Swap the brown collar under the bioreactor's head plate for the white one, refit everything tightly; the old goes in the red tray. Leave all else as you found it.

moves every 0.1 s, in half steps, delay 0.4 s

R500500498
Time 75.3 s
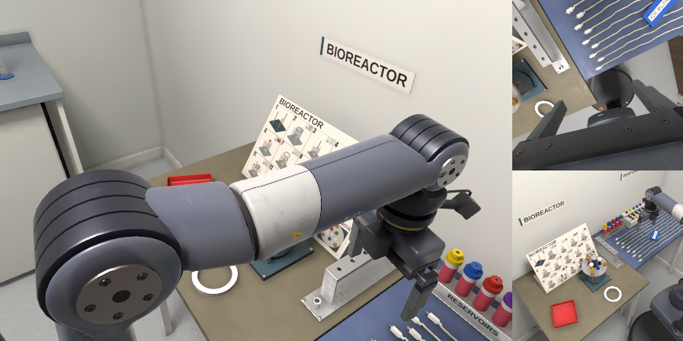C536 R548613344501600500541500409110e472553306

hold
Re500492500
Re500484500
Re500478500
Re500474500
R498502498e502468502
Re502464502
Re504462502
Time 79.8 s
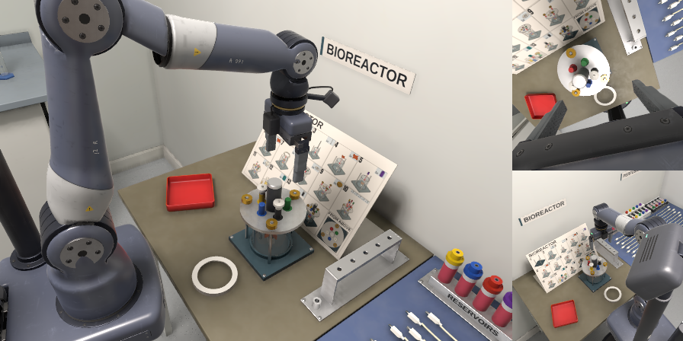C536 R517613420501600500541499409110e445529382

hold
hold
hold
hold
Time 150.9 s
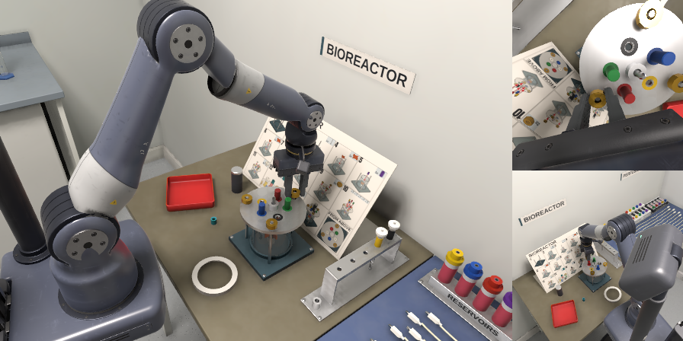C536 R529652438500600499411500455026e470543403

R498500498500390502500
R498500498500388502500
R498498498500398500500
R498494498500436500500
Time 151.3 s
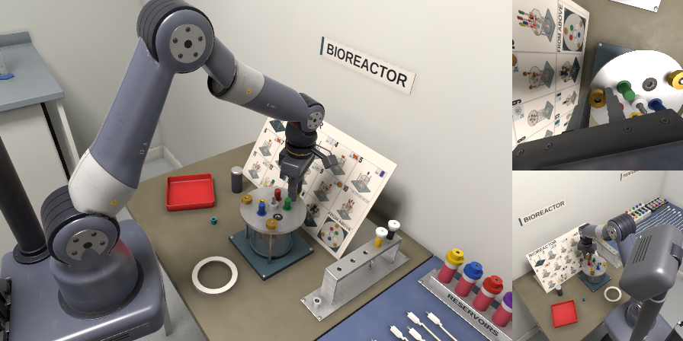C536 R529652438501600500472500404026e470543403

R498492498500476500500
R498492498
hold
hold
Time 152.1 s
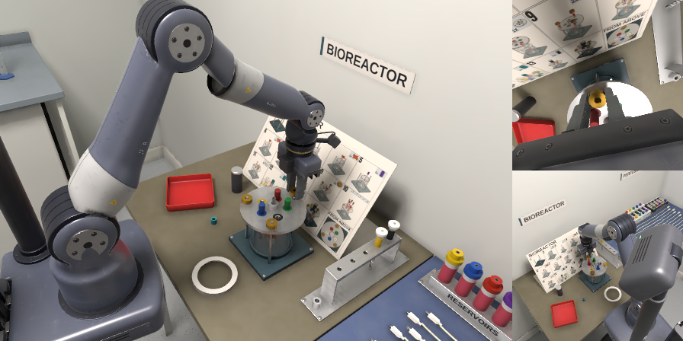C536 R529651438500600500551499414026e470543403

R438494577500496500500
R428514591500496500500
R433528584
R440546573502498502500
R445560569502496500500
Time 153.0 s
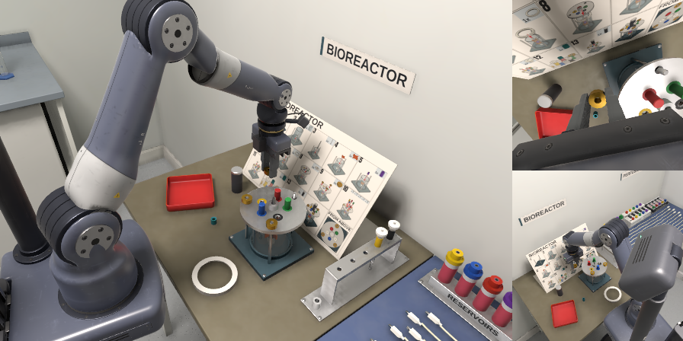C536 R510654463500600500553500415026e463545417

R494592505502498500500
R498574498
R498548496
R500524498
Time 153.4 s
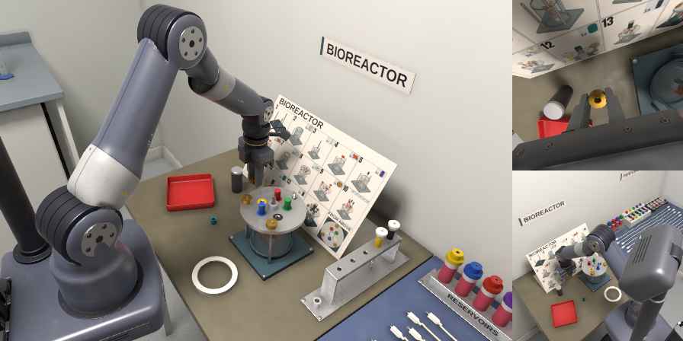C536 R504670472500600499555499417026e466552426

R500510498
hold
hold
R500500496
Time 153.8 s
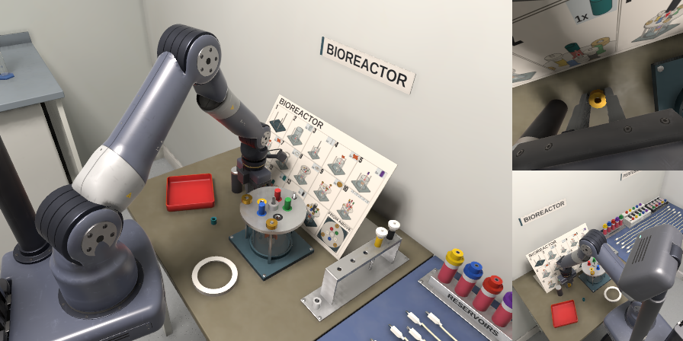C536 R503688473500600500556500417026e471562433

R500498496500500500514
hold
R500498498
hold
hold
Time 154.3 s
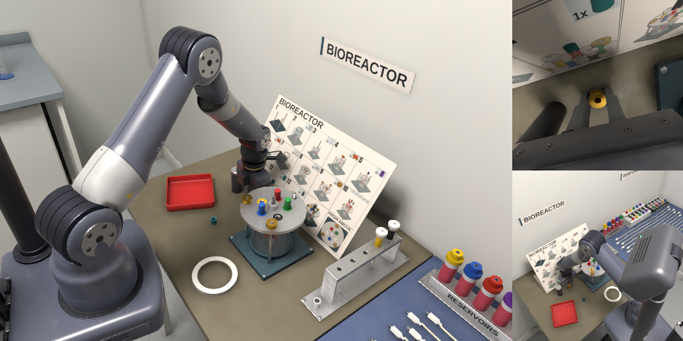C536 R503688473500600500556500417026e471562433

hold
R500466498
R500434498500508500500
R499418494500542500500
R499414490500578500494
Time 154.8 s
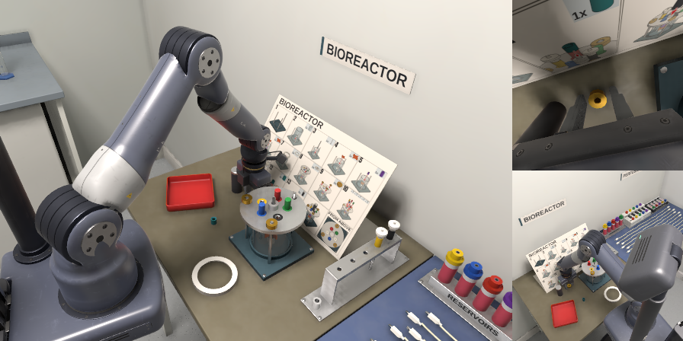C536 R503688473500600500556500417040e471562433

R498414482500600500500
R497418472500606500500
R495424460498608500500
R494430448498608500500
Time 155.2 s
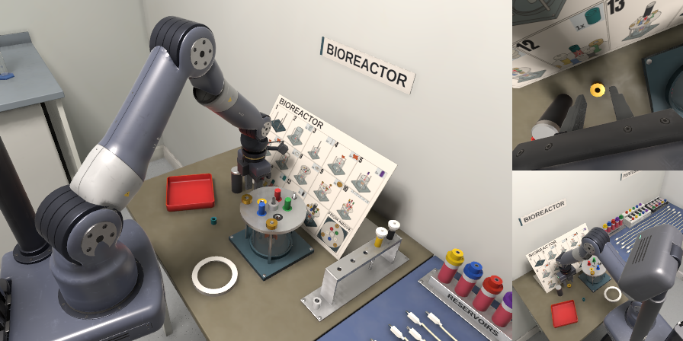C536 R503677472500600500545500411040e468556429

R493438438500610498500
R494448432500610500500
R493458424500610500500
R491470419498610500500
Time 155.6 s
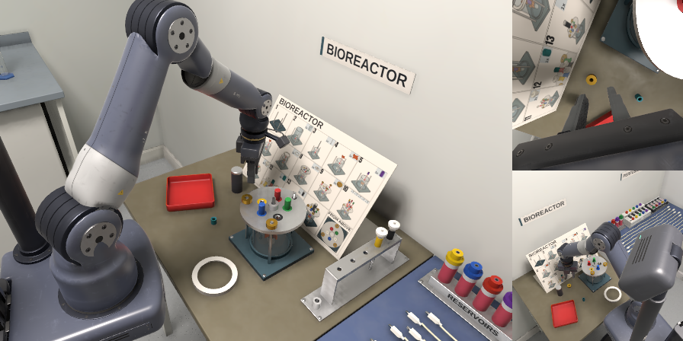C536 R502659467500600500469500405034e461545419

R490480417498610500500
R493490420498608500500
R493500434498610500500
R495508454500602500500
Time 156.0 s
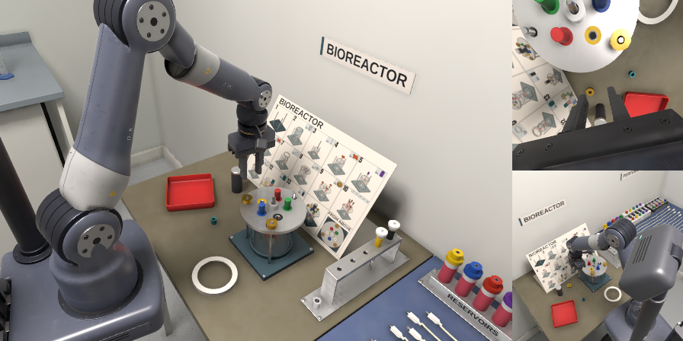C536 R501648453500600501409500458034e454536406

R497508476500562500500
R499502490498522500500
hold
hold
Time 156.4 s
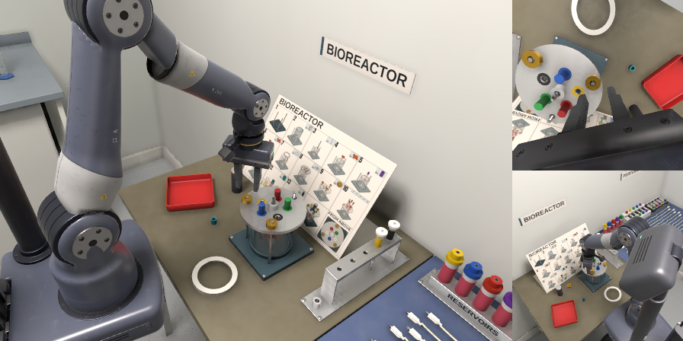C536 R499646435500600500412500547034e449531395

R500500500
hold
hold
R502500500
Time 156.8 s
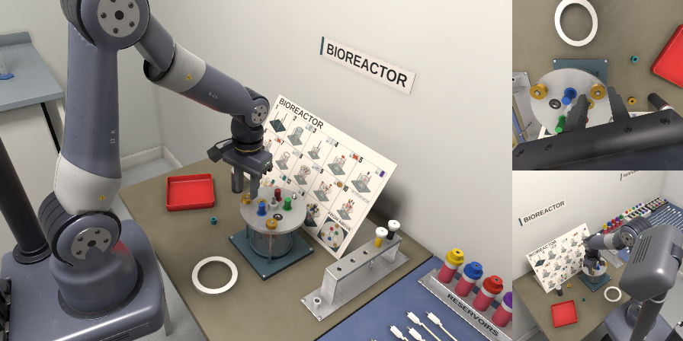C536 R498646433500600500422500563034e449531395

hold
R500500498
hold
hold
R500512498
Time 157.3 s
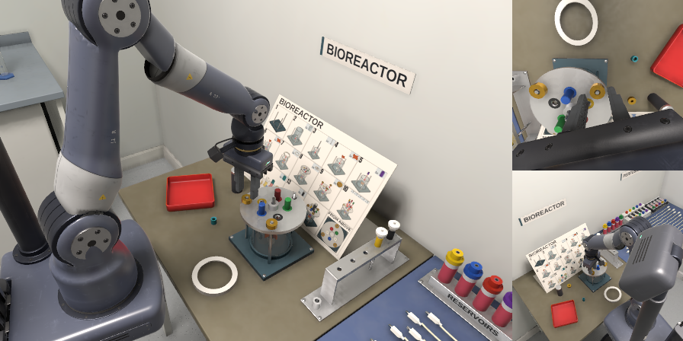C536 R499647433500600500422500562034e449531395

R500524498
R500526498
R500518500
hold
hold
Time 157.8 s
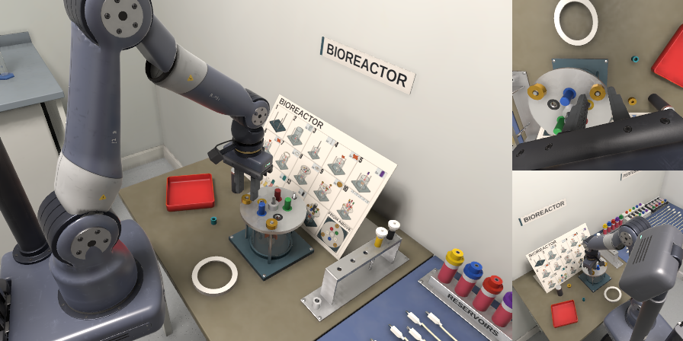C536 R499649433500600500422500562034e450532396

R500498498502500500466
hold
R500500498
hold
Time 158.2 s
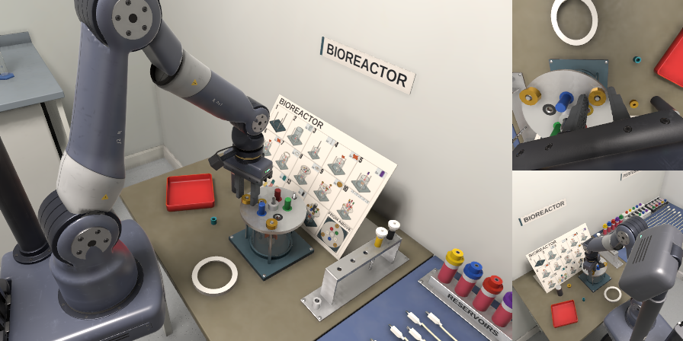C536 R499652433500600500422500562034e452533398

hold
hold
R500500498500456500500
R500500498500410500500
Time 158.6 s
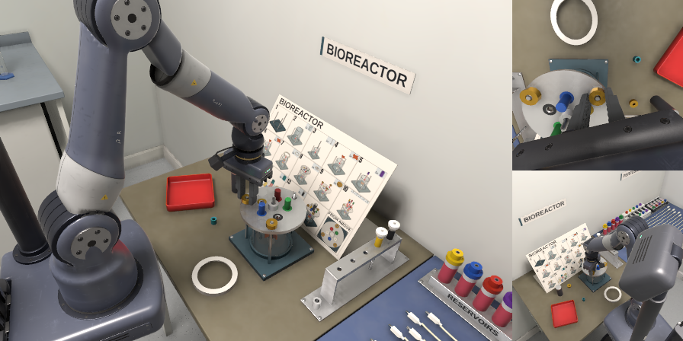C536 R499652433500600500422500562025e452533397

R500500498500394500500
R500500498500392500500
R500500498502392500500
R500500498502394500500
R500500498502392500500
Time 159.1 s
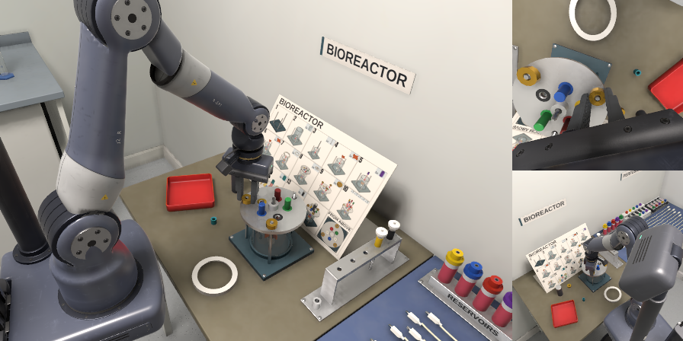C536 R499652433500600500401500515025e452533397

R500500498500390500500
R500500498500392500500
R500500498500392500500
R500500498500392500500
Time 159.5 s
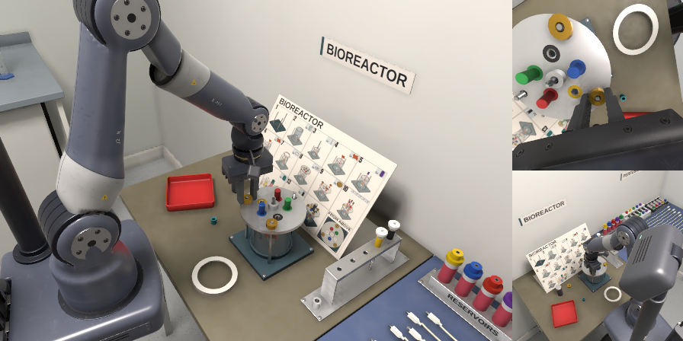C536 R499652433500600500415500447025e452533397

R500500498500392502500
R500500498500392502500
R500500498502394500500
R500500498502392500500
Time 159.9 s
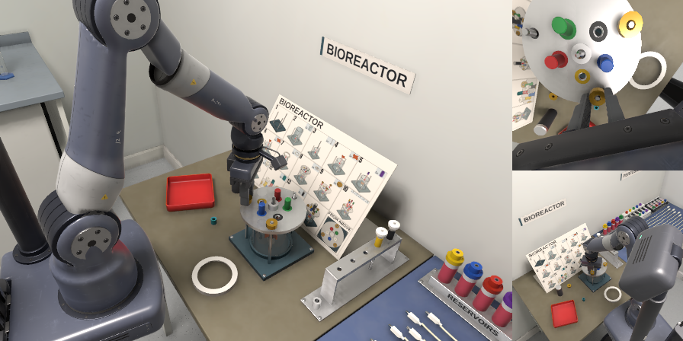C536 R499652433501600500490500401025e452533397

R500500498500390502500
R500502498500392502500
R500502498502392502500
R500502498502394502500
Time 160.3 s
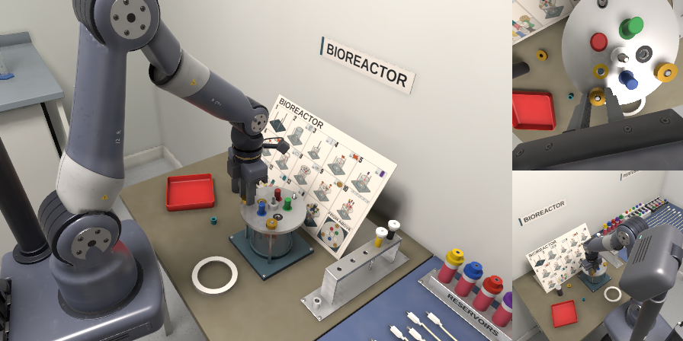C536 R499652433501600500565500424024e452533397

R500502498502392502500
R500502498500394502500
R500502498500392502500
R500502498502390502500
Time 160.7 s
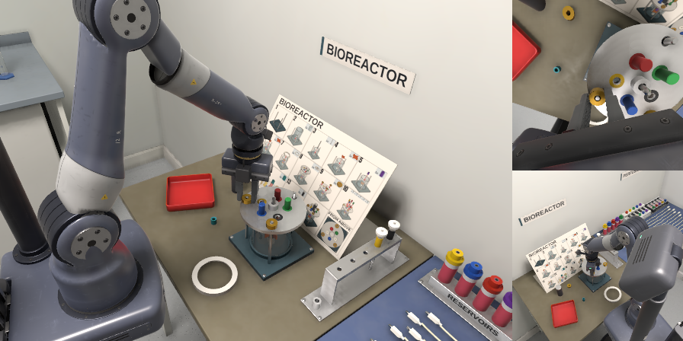C536 R499652433500600500599500485024e452533397

R500502498500394502500
R500502498500392500500
R500502498500400500510
R500502498500436502508
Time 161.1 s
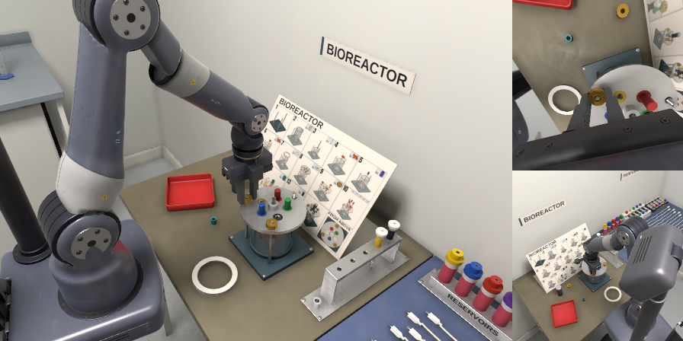C536 R499652433500600500573500568024e452533397

R500502498500476502500
hold
hold
hold
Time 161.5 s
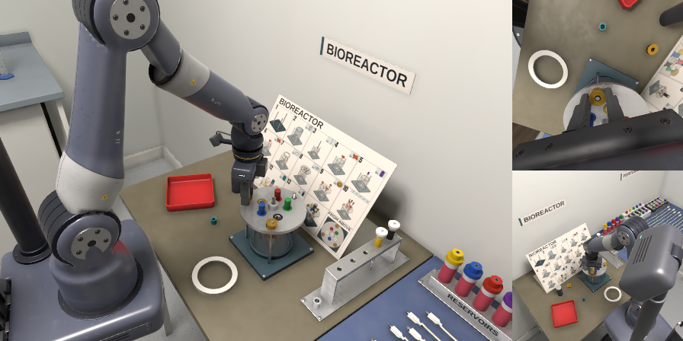C536 R499652433500600500517500599030e452533397

R500498500500546498500
R500498500500592498500
R498500498500606500500
R498500498500606500500
R500500498500610500500
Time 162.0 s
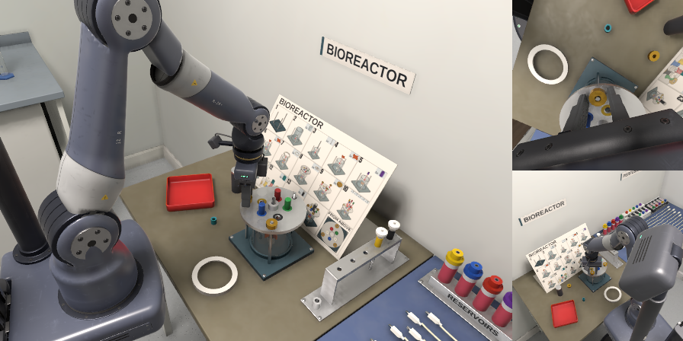C536 R499652433500600500517500599032e452533397

R500498498500610500500
R500498498500606500500
R500500498498608500500
R500500498498608500500
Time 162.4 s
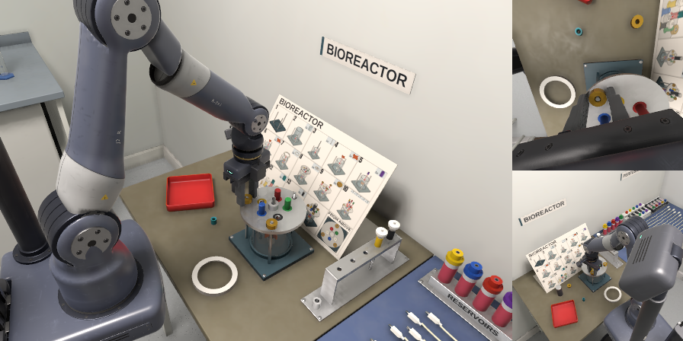C536 R499652433500600500582500557032e452533397

R500500498500608500500
R500498498500608500500
R500498498500608500500
R500500500500608500500
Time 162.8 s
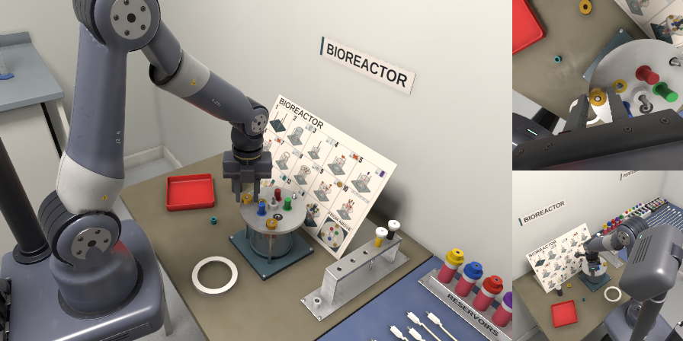C536 R499652433500600500598500480032e452533398

R500500498500606500500
R500500498500608500500
R500498498500608498500
R500498498498608498500
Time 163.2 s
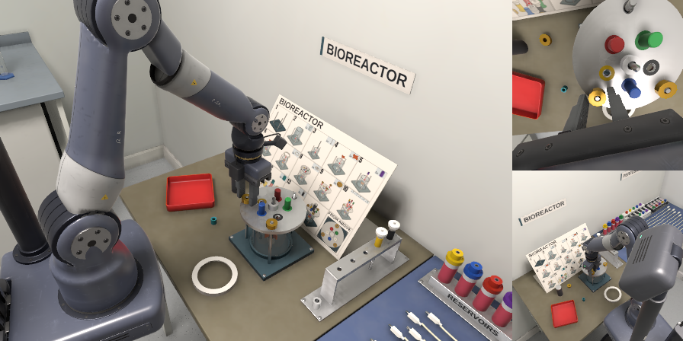C536 R499652433500600500553500415032e452533397

R498498498500610500500
R498500500500608500500
R500500498500608500500
R500500498500608500500
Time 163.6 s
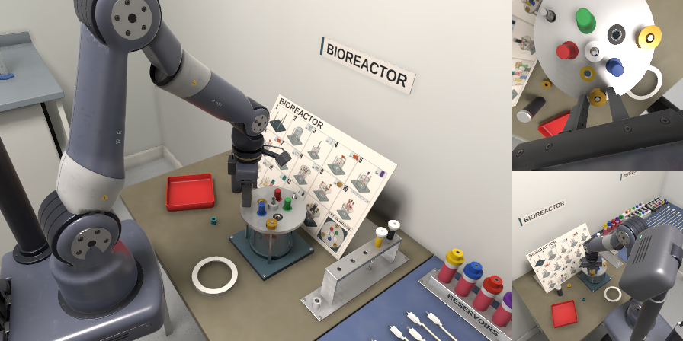C536 R499652433500600500486500401032e452533397

R500500498500608500500
R500498500500608500500
R500498498500608500500
R500498498500608500500
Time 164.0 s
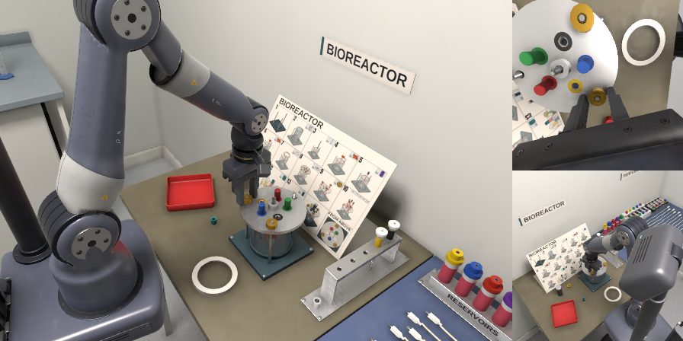C536 R499652433500600500419500442032e452533397

R500500498498600500500
R500500498498562500500
R500500498500522498500
hold
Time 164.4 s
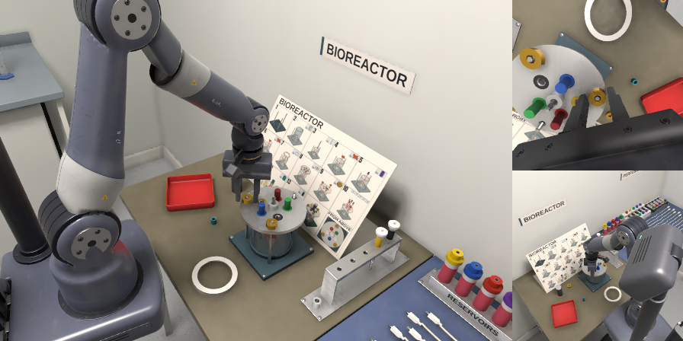C536 R499652433500600500402500519032e452533397

R500498500500500500468
hold
hold
R500500498
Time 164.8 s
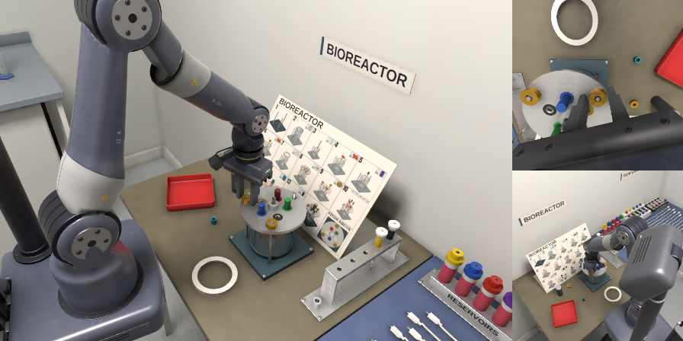C536 R499652433500600500422500563032e452533397

hold
hold
R498500498500454500500
R498500498500410500500
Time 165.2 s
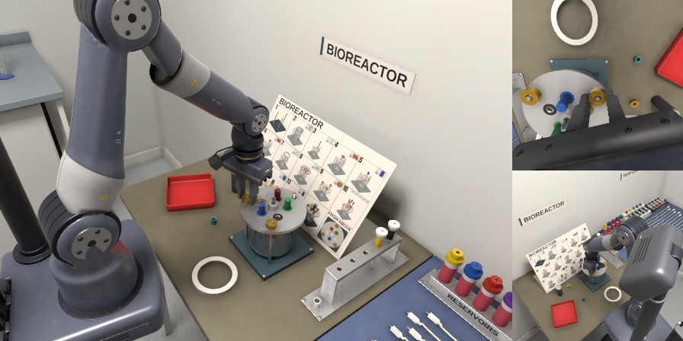C536 R499652433500600500422500563026e452533397

R500500498500396502500
R500500498502392502500
R500500498502392500500
R500500498500392500500
R500500498500392502500
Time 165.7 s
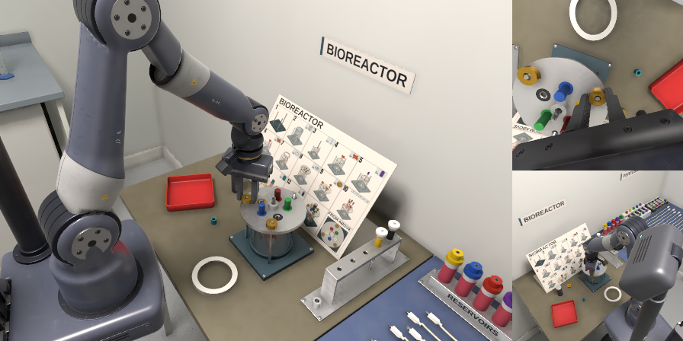C536 R499652433500600500403500525026e452533397

R500500498500392502500
R500500498500392500500
R500500498500394500500
R500500498500392502500
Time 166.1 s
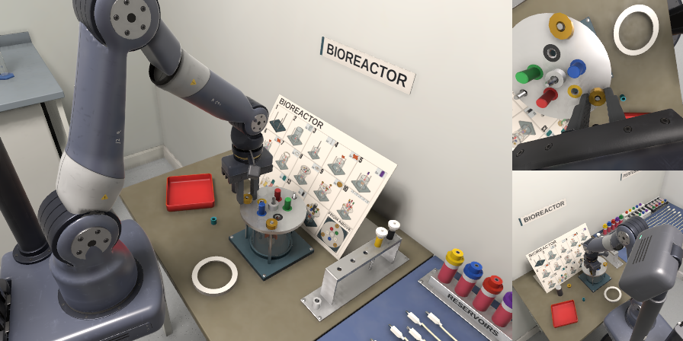C536 R499652433500600500421500439026e452533397

R500500498500392502500
R500500498500390500500
R500500498500392500500
R500500498500392502500
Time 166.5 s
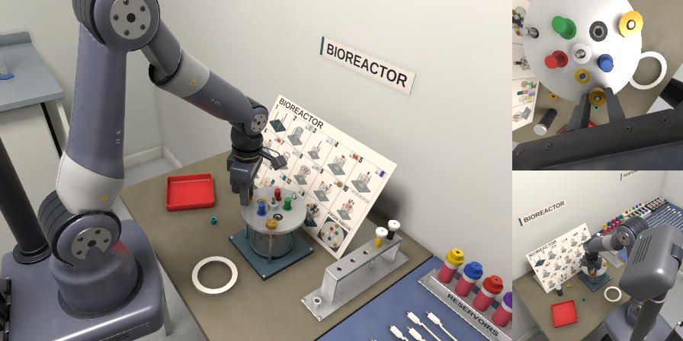C536 R499652433500600500489500401026e452533397

R500500500500392502500
R500502500502392502500
R500502500502392502500
R500502500502390502500
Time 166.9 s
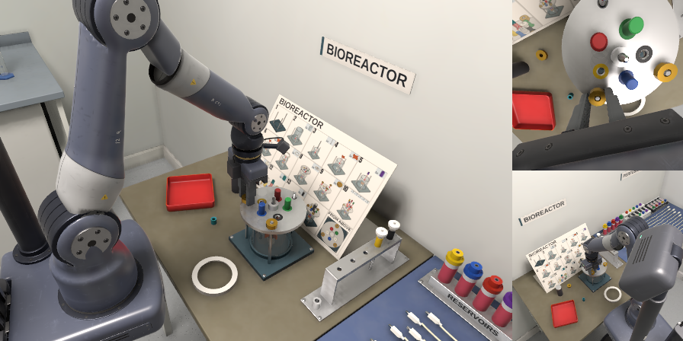C536 R499652433500600500557500418026e452533397

R500502500502392502500
R500502500500394502500
R500502500500392502500
R500502500500392502500
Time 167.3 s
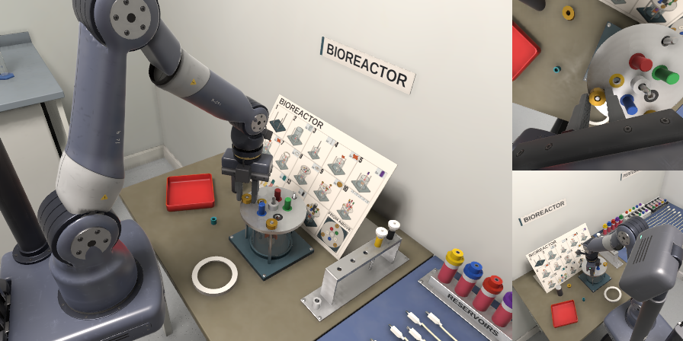C536 R499652433501600500600499495026e452533397

R498502500500392502500
R498502498500394502500
R498502498500402502510
R498502498500438502507
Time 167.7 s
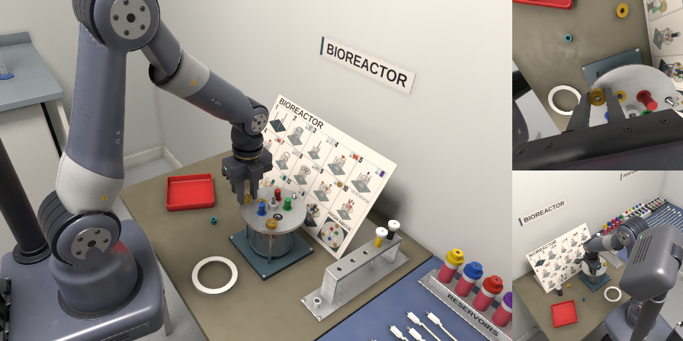C536 R499652433501600500573500569026e452533397

R498502498500478502500
hold
hold
hold
